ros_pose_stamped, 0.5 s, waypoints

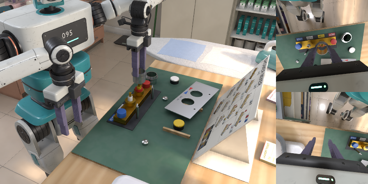R 374 -204 173, 0 0 -100, -21 98 0, 56. L 329 202 167, 0 0 -100, -21 98 0, 54. Base. Camera 944 -595 762, -50 65 -57, 79 62 0
right_pose: {position: {x: 0.3736, y: -0.2042, z: 0.1729}, orientation: {x: 0.104, y: -0.995, z: 0.002, w: 0.001}}
right_gripper: {position: 0.0564}
left_pose: {position: {x: 0.3290, y: 0.2020, z: 0.1672}, orientation: {x: 0.106, y: -0.994, z: 0.000, w: 0.001}}
left_gripper: {position: 0.0537}
base: {forward: 0.0000, left: 0.0000, turn_left: 0.000}

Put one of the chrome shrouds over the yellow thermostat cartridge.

right_pose: {position: {x: 0.3737, y: -0.2044, z: 0.1727}, orientation: {x: 0.104, y: -0.995, z: 0.002, w: 0.001}}
left_pose: {position: {x: 0.3291, y: 0.2017, z: 0.1395}, orientation: {x: 0.102, y: -0.995, z: 0.000, w: 0.001}}
left_gripper: {position: 0.0437}
